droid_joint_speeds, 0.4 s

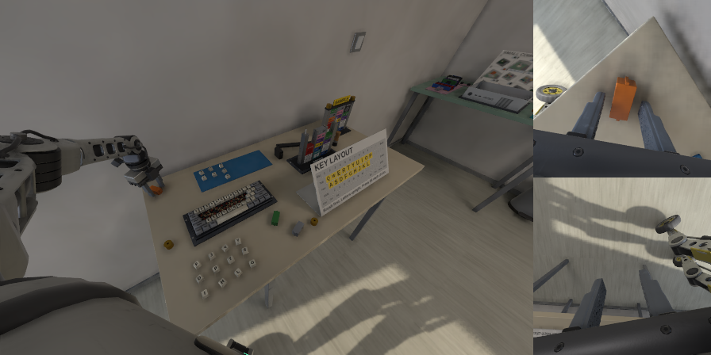R joints 110 94 -101 127 -86 98 -36, 300 -379 260, 0 0 -100, -94 35 0, 44. L joints 66 62 -101 41 -72 61 66, 416 596 21, 0 0 -100, 100 0 0, 44. Torso joints 480. Base. Head 19 45. Camera 117 27 555, 67 23 -71, 33 -94 0

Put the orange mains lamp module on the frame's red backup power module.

[0.00, 0.00, 0.00, 0.00, 0.00, 0.00, 0.00, 0.60, 0.00, 0.00, 0.00, 0.00, 0.00, 0.00, 0.00, 1.00, 0.000, 0.000, 0.000, 0.000, 0.00, 0.00]
